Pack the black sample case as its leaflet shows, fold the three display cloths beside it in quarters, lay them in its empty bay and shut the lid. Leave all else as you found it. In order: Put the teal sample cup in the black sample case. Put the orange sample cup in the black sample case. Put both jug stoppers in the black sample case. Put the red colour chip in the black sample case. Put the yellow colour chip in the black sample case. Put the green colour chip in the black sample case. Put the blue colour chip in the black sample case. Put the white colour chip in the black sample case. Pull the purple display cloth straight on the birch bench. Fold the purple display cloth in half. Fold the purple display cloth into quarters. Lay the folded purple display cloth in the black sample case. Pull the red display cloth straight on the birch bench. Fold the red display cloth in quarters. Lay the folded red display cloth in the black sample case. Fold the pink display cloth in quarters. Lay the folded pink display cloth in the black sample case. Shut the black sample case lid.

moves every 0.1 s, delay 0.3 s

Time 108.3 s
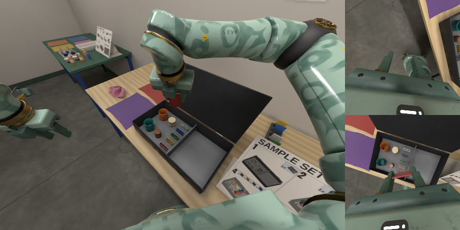C548 R501572329511593536596499473045e565526319 L400592306498599517599500512049e365533234 E488548

R493548498500514500500e481521501
R495549498500514501500e482523500
R495548498501514501500e485525500
R495546497501513501500e485523499
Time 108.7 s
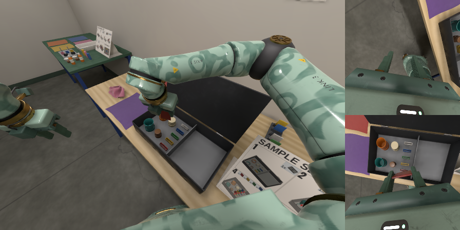C548 R494590328517593533590499456045e555534320 L400592306498599517599500512049e365533234 E488548

R496544497500511500500e485524497
R496540497500508500500e487523496
R497539496500506501500e488520496
R498534496500505501500e490519496
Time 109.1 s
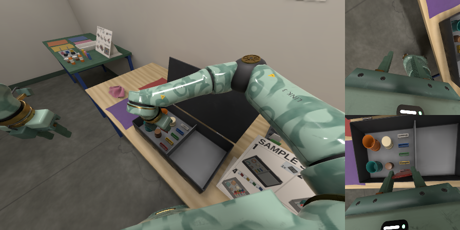C548 R492611327523593530579500439045e547543319 L400591306498599517599500512049e365533234 E488548

R498528497500503501500e493518496
R499522498500502500500e495515497
R500517499e495508498
R500511499e497501499
